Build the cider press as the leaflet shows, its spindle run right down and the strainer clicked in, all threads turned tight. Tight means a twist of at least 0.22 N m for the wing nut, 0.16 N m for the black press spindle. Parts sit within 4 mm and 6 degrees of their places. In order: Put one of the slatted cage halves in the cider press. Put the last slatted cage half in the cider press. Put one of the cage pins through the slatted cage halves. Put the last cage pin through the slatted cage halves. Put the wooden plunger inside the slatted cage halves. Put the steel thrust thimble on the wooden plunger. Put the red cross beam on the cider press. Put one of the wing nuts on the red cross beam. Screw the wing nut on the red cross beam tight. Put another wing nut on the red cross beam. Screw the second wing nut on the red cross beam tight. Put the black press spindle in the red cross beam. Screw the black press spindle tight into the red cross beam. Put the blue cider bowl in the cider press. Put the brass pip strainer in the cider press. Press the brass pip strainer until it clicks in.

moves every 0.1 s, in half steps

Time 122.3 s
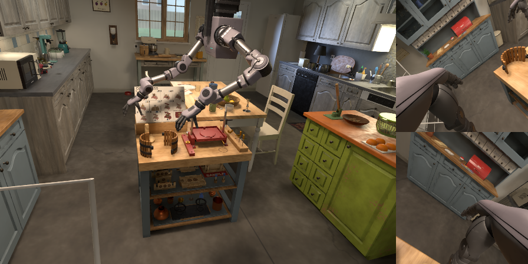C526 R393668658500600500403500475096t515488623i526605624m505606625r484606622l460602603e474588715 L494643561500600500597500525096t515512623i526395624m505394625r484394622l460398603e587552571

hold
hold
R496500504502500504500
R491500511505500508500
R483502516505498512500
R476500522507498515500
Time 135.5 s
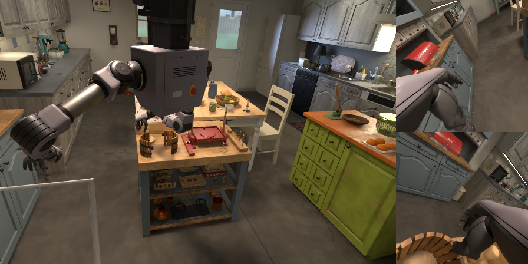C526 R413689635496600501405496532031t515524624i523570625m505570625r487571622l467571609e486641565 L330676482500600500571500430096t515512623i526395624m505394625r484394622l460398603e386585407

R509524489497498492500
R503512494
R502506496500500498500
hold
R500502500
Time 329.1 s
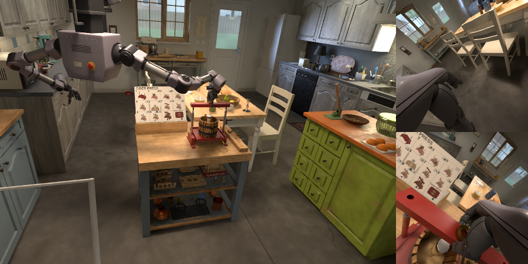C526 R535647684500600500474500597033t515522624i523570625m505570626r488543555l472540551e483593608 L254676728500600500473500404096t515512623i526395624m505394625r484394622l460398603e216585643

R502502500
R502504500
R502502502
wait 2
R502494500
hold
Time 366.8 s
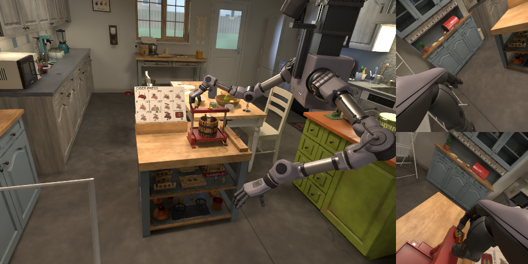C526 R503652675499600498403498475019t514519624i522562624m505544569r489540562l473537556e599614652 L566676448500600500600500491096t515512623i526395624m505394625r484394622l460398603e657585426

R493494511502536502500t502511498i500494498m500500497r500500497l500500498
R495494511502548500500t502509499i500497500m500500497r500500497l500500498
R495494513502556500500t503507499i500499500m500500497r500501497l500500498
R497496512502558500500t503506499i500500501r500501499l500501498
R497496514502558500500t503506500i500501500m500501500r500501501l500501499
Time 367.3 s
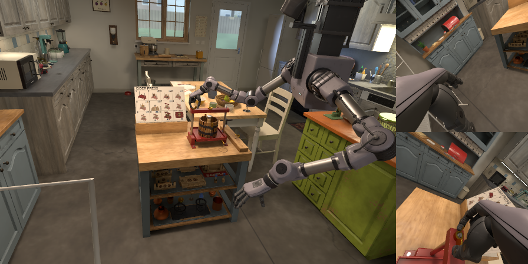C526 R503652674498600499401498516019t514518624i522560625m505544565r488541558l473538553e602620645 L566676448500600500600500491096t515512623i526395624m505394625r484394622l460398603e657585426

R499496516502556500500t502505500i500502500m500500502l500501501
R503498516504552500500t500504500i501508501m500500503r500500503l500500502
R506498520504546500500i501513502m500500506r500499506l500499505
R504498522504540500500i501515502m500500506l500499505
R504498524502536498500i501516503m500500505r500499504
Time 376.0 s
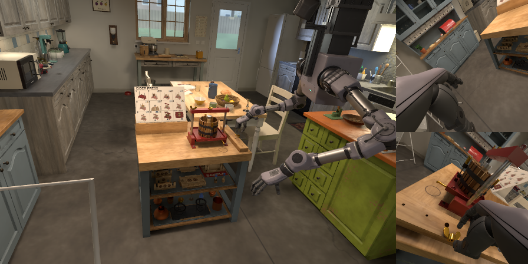C526 R602707696496600499400496492014t515527624i522567626m505544574r489540566l473537560e701630680 L590676470500600500600500491096t515512623i526395624m505394625r484394622l460398603e681585447

R498520498
R500530500
R500534500
R498532500
R498522500
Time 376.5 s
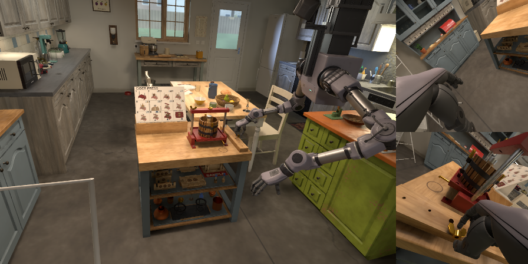C526 R602715696496600499400496492014t515527624i522567626m505544574r489540566l473537560e697633677 L590676470500600500600500491096t515512623i526395624m505394625r484394622l460398603e681585447

R500512500
R500506500
R500504500
hold
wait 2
R502500500t500502501i500495500
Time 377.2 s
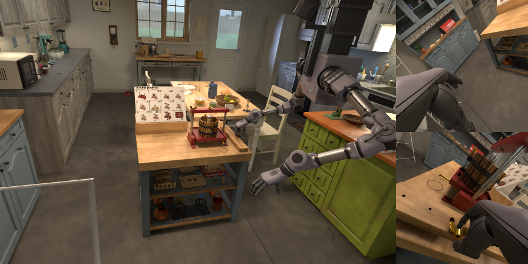C526 R602716696496600499400496492014t515527624i522567626m505544574r489540566l473537560e696633676 L590676470500600500600500491096t515512623i526395624m505394625r484394622l460398603e681585447

Rt500504501i499494500
Rt500504500i499494499
Rt500506500i499494500
Rt500505500i500495500
Rt500505500i500495500
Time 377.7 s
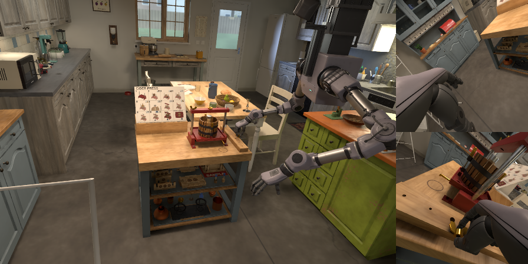C526 R602716696496600499400496492003t515533625i521558626m505544574r489540566l473537560e696633676 L590676470500600500600500491096t515512623i526395624m505394625r484394622l460398603e681585447

Rt500505500i499494500
Rt500505500i499494500
Rt501504499i500496498l500500499
Rt501509496i499491495m500500497r500500498l500500498
Rt502515494i499486493r500500497l500500497
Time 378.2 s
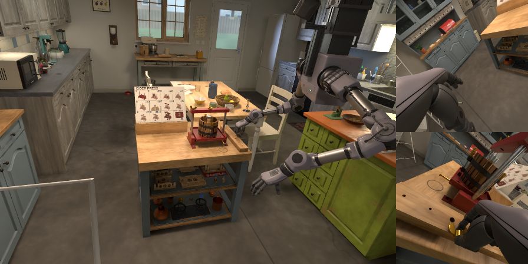C526 R602716696497600499400496492000t514536625i521554626m505544574r489540566l473538559e696633676 L590676470500600500600500491096t515512623i526395624m505394625r484394622l460398603e681585447

Rm500500497r500500497
Rm500500497r500500497l500500498
R500496500t504513496m500500497r500500497l500500498
R500490500m500500497r500500497l500500498
R500480500m500500497r500500497l500500498
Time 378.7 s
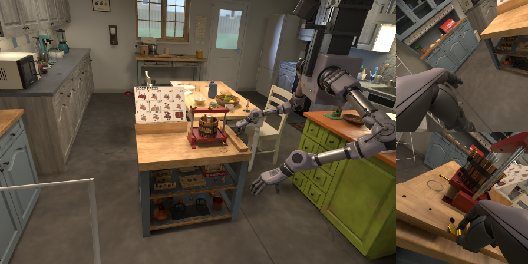C526 R602715696496600499400496492000t514537624i521554625m505544569r489540561l473538555e697633676 L590676470500600500600500491096t515512623i526395624m505394625r484394622l460398603e681585447

R500474502
R500472502m500500497r500501497l500501498
R500476500
R500484500m500500497l500501498
R500492500m500501498r500501499
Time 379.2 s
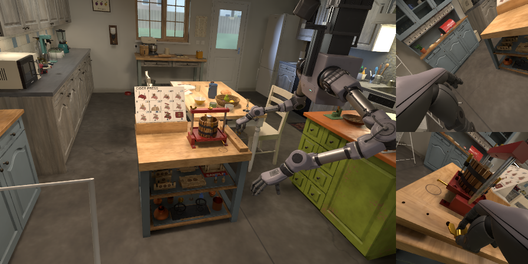C526 R602709696496600499400496492000t514537624i521554625m505544564r488541557l473539553e700631679 L590676470500600500600500491096t515512623i526395624m505394625r484394622l460398603e681585447

R500496500
Rt504513496m500501499r500501499l500501499
hold
hold
hold
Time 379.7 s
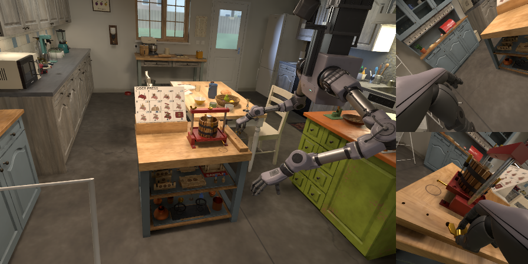C526 R602708696496600499400496492000t514537624i521554625m505545562r488542556l472540551e700631679 L590676470500600500600500491096t515512623i526395624m505394625r484394622l460398603e681585447

R496502502496502498500
R490504503491506495500
R478510506481512492500
R470516507473518488500
R469514509471520487500
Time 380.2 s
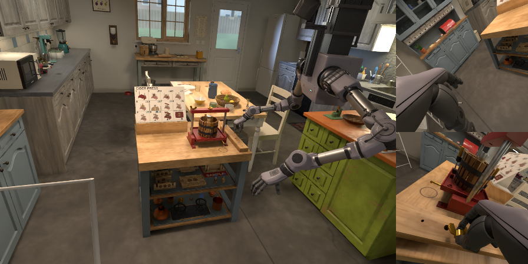C526 R598711697502599483400503502000t514537624i521554625m505545562r488542556l472540551e693632680 L590676470500600500600500491096t515512623i526395624m505394625r484394622l460398603e681585447

R473510509473518488500
R480506506481512492500
R488504503487508495500
R494502501494504497500
R496500502496502498500
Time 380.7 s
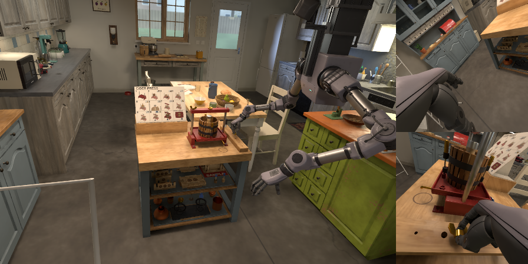C526 R594712697506595470401510510000t514537624i521554625m505545562r488542556l472540551e684632682 L590676470500600500600500491096t515512623i526395624m505394625r484394622l460398603e681585447

hold
hold
Rt505513495i499486494l500501500
hold
hold
